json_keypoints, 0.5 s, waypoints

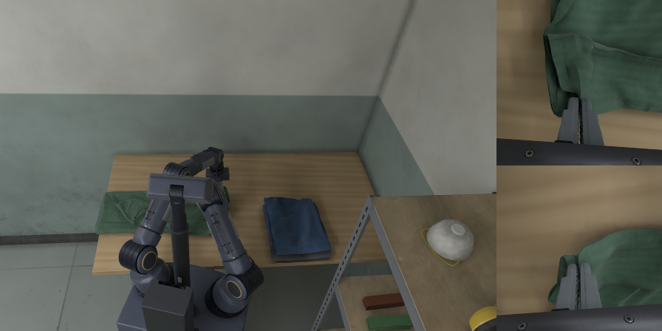R 442 -13 83, 3 -16 -99, -21 96 -16, 2. L 644 31 83, 2 -14 -99, -21 97 -15, 2. Base. Camera -716 -264 1603, 71 9 -70, 20 -98 8
{"right": {"points": [438.0, 5.4, 201.5, 443.9, -24.1, 84.8, 439.2, -2.5, 81.3]}, "left": {"points": [641.4, 48.3, 201.4, 642.0, 41.8, 81.1, 646.7, 20.4, 84.3]}, "base": [0.0, 0.0, 0.000]}

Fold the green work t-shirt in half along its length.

{"right": {"points": [438.7, 47.9, 238.6, 449.6, 5.9, 126.1, 443.6, 28.1, 119.8]}, "left": {"points": [641.2, 100.1, 238.4, 645.4, 79.8, 119.8, 650.7, 60.2, 125.2]}}
